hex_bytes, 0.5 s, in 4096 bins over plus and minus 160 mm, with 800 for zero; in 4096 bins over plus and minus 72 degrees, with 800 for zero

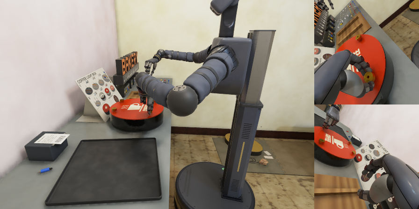R -56 295 1400, -25 90 -36, -51 -44 -74, 35, tips 15 22 125, 24 71 126, 6 72 125, -10 40 66, -21 39 60. L -39 391 896, 0 100 2, -8 2 -100, 19, tips 15 -30 124, 24 -65 125, 6 -64 125, -10 -43 56, -22 -42 50. Base. Camera 504, 0 37 93, 100 0 0

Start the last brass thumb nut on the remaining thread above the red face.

800800800800800800A2680080080080080080080080080080080080080080080080A7F8863800800816F3D800800800800800800800800800800800800800800800800800800
